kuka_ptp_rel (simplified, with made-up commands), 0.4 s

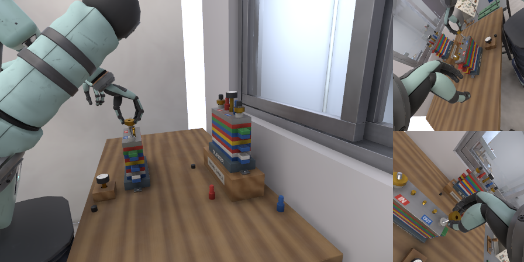R joints 147 37 -89 114 -119 109 -93, 415 33 1019, 1 0 -100, 95 -30 0, 21, tips 13 21 104, 20 54 105, 5 56 105. L joints 99 127 -64 122 -63 83 117, 371 340 1041, 0 0 -100, -50 87 0, 34, tips 13 -16 104, 20 -62 105, 5 -63 105. Torso joints 136. Base. Camera 222 -668 1180, 50 82 -28, 84 -53 -5

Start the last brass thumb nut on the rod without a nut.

R: PTP_REL {A1 -0.76, A2 -0.35, A3 -0.35, A4 0.66, A5 -0.67, A6 -0.49, A7 1.22}
R: GRIP(6.3)
R: SET_thumb({thumb_x -1.0, thumb_y -0.7, thumb_z -0.1})
R: SET_middle({middle_x -0.3, middle_y -1.4, middle_z 0.0})
L: GRIP(34.5)
